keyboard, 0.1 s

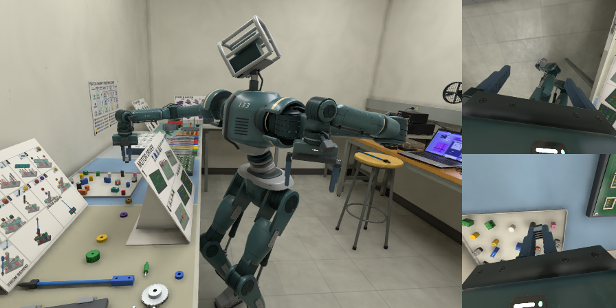R -498 407 1188, -1 100 1, 96 0 27, 15. L 232 276 651, -1 100 1, -97 -1 23, 110. Base. Camera 500, 1 29 96, 100 -5 0

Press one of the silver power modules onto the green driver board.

R> d18 r1 w23 e1 x6
